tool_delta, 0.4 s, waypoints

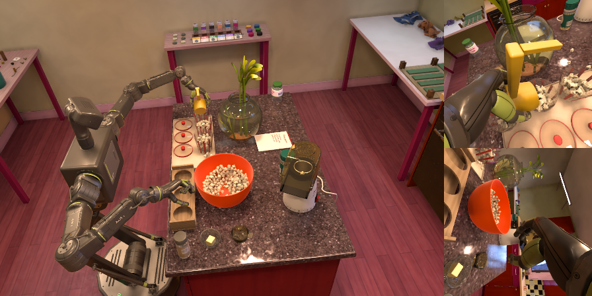R -216 1098 940, 71 70 -6, 32 -25 91, 42, tips 15 19 124, 24 75 125, 6 76 125, -10 40 66, -21 39 59. L -213 1167 1697, -5 93 -36, -99 -9 -12, 67, tips 17 -6 125, 21 -88 126, 4 -89 125, -13 -90 121, -28 -85 109. Base. Camera 2267, -5 66 75, 100 7 0

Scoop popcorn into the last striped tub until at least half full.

R500500500500500500501t500499500i500500500r500500500l500500500 L488497498502534498485t500469496i500516500m500509499r501503500l500500500 B500500500
